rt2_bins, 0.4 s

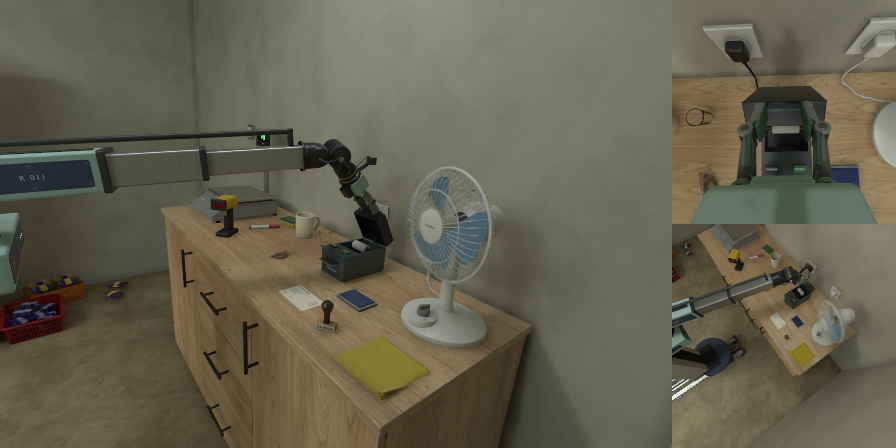R 1032 -258 219, 66 0 -76, 0 -100 0, 44. Base. Camera 261 -1046 483, 60 74 -29, 79 -61 6

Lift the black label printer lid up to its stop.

0 173 128 125 128 150 128 149 128 128 128
